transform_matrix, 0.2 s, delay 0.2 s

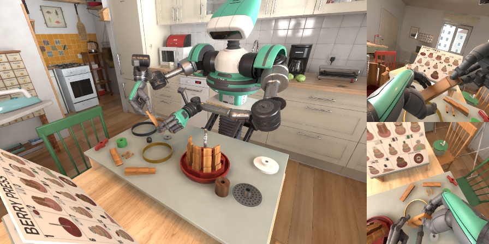R 539 -88 300, -19 58 -79, 75 -44 -50, 3, tips 15 36 124, 24 54 126, 7 54 125, -10 41 57, -21 41 52. L 515 -35 234, 76 -43 -49, -62 -72 -32, 44, tips 15 -17 124, 24 -76 125, 7 -76 125, -10 -40 63, -22 -39 58. Base. Camera 902 507 595, -62 -64 -45, -71 71 -3
right matrix: 0.632 0.752 -0.187 0.539 0.689 -0.436 0.579 -0.088 0.354 -0.495 -0.793 0.300; gripper: 0.003; thumb: 0.015 0.036 0.124; index: 0.024 0.054 0.126; middle: 0.007 0.054 0.125; ring: -0.010 0.041 0.057; little: -0.021 0.041 0.052
left matrix: 0.209 -0.619 0.757 0.515 -0.547 -0.716 -0.434 -0.035 0.811 -0.323 -0.488 0.234; gripper: 0.044; thumb: 0.015 -0.017 0.124; index: 0.024 -0.076 0.125; middle: 0.007 -0.076 0.125; ring: -0.010 -0.040 0.063; little: -0.022 -0.039 0.058
base: 0.000 0.000 0.000

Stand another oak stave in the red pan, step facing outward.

right matrix: 0.633 0.752 -0.187 0.539 0.689 -0.435 0.579 -0.088 0.354 -0.496 -0.793 0.300; gripper: 0.000; thumb: 0.018 0.058 0.115; index: 0.021 0.041 0.121; middle: 0.005 0.044 0.120; ring: -0.010 0.043 0.056; little: -0.021 0.041 0.051
left matrix: 0.200 -0.632 0.749 0.499 -0.558 -0.702 -0.443 -0.023 0.806 -0.329 -0.493 0.245; thumb: 0.015 -0.018 0.125; ring: -0.010 -0.040 0.066; little: -0.022 -0.039 0.060
